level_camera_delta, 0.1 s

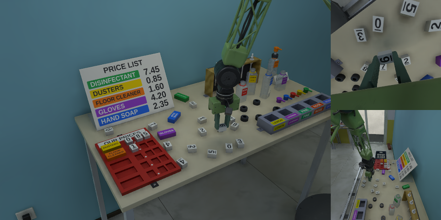R 218 657 923, 1 100 0, -96 1 -28, 32. Base. Camera 1540, -1 52 85, 100 2 0

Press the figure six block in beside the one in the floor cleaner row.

R444501491499460500468 B500500500
